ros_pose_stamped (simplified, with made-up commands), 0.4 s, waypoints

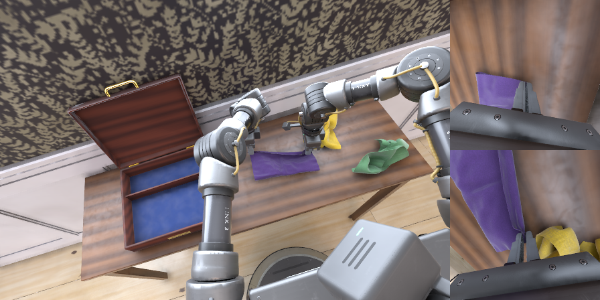R 523 -165 27, -11 0 -99, 96 -26 -11, 7. L 595 42 26, -23 0 -97, 94 -26 -22, 2. Base. Camera 128 145 883, 51 -1 -86, -26 -95 -15
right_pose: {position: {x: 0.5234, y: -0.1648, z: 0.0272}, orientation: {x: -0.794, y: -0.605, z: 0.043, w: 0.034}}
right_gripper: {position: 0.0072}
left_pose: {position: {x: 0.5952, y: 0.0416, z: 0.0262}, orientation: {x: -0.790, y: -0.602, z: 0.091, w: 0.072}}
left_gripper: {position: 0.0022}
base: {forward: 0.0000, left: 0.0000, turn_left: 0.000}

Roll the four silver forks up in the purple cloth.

right_pose: {position: {x: 0.5234, y: -0.1643, z: 0.0268}, orientation: {x: -0.792, y: -0.608, z: 0.049, w: 0.036}}
right_gripper: {position: 0.0062}
left_pose: {position: {x: 0.5954, y: 0.0423, z: 0.0251}, orientation: {x: -0.790, y: -0.603, z: 0.090, w: 0.071}}
left_gripper: {position: 0.0000}
base: {forward: 0.0000, left: 0.0000, turn_left: 0.001}
